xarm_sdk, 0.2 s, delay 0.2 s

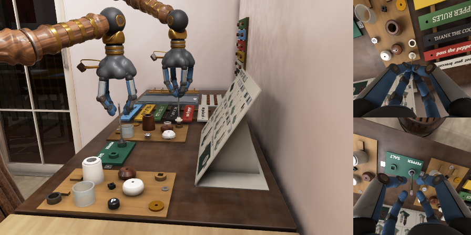R 565 47 150, 0 0 -100, 50 87 0, 43, tips 0 -32 179, 30 -1 179, 0 30 179, -30 -1 179. L 743 276 158, 0 0 -100, -50 86 0, 1, tips 0 10 179, 11 0 179, 0 -11 179, -10 0 179. Base. Camera 862 -802 390, -11 95 -30, 99 11 -1
right.set_servo_cartesian([564.9, 47.0, 149.8, 179.9, 0.3, 150.0])
right.set_gripper_position(185)
right.move_thumb(0.0, -32.3, 178.8)
right.move_index(29.6, -0.5, 178.8)
right.move_middle(0.1, 29.9, 178.8)
right.move_ring(-30.3, -0.5, 178.9)
left.set_servo_cartesian([743.2, 275.9, 158.1, -179.9, 0.1, -149.8])
left.set_gripper_position(5)
left.move_thumb(0.0, 10.3, 178.7)
left.move_index(10.8, 0.3, 179.0)
left.move_middle(0.1, -10.5, 179.3)
left.move_ring(-10.3, 0.2, 178.8)
base.move(0.0, 0.0, 0.0)

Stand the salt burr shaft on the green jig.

right.set_servo_cartesian([563.3, 42.7, 200.7, 179.9, 0.3, 150.0])
right.set_gripper_position(232)
right.move_thumb(0.0, -36.3, 178.8)
right.move_index(36.1, -0.5, 179.3)
right.move_middle(0.1, 36.2, 179.3)
right.move_ring(-36.4, -0.5, 179.4)
left.set_servo_cartesian([749.1, 233.6, 189.4, -179.9, 0.0, -149.8])
left.set_gripper_position(0)
left.move_thumb(0.0, 3.9, 175.0)
left.move_index(2.6, 0.3, 174.7)
left.move_middle(0.0, -0.1, 173.5)
left.move_ring(-0.6, 0.1, 173.7)
base.move(0.1, 0.0, 0.0)
